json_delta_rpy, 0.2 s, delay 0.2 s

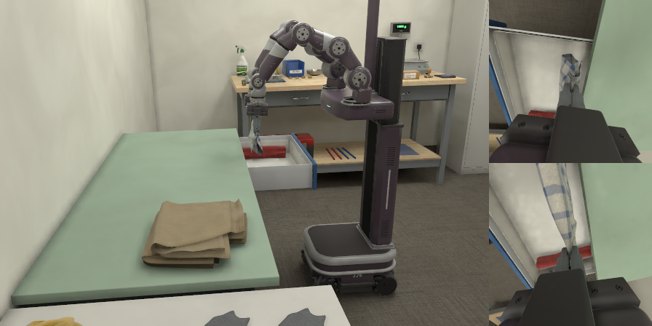R 496 -75 262, 7 2 -100, 100 -5 7, 7. L 501 130 259, 5 0 -100, 100 -5 5, 5. Base. Camera 683 2052 759, -6 -94 -32, -100 7 -2

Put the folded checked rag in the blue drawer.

{"right": {"position": {"x": 6.6, "y": -4.8, "z": -4.3}, "rotation": {"roll": 0.1, "pitch": -0.4, "yaw": 1.1}}, "left": {"position": {"x": 2.5, "y": -4.5, "z": -4.8}, "rotation": {"roll": -0.1, "pitch": -0.2, "yaw": 0.8}, "grip": 0.00}}
